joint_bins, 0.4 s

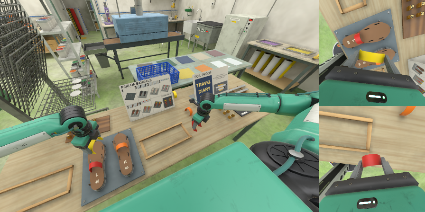R joints 65 83 -88 126 74 -73 25, 397 -412 940, 0 0 -100, 34 -94 0, 54. L joints 81 45 -92 122 -103 91 -39, 473 178 1010, 4 9 -100, 89 -46 -1, 78. Torso joints 730. Base. Head -23 46. Camera 129 -33 1523, 64 -27 -72, -39 -92 0

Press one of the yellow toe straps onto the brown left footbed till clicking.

128 128 128 128 128 128 128 105 127 139 103 125 84 101 22 162 128 128 128 128 128 128
